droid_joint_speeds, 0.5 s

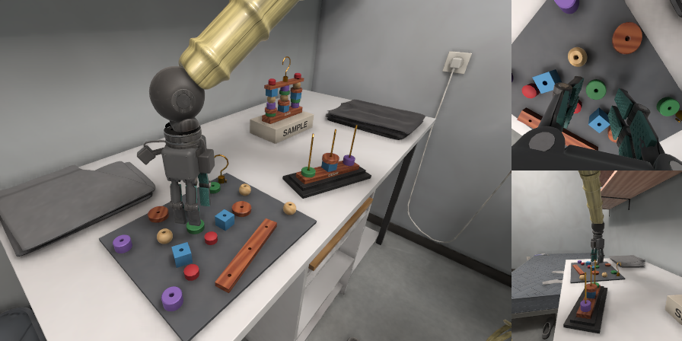R joints 117 2 40 86 -48 -50 36, 784 86 846, -1 0 -100, 33 -94 -1, 52. Torso joints 611. Camera 457 412 1204, 41 -75 -52, -87 -49 1

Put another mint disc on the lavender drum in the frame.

[-0.06, -0.03, -0.04, -0.02, -0.01, 0.06, 0.01, 0.54, 0.000]
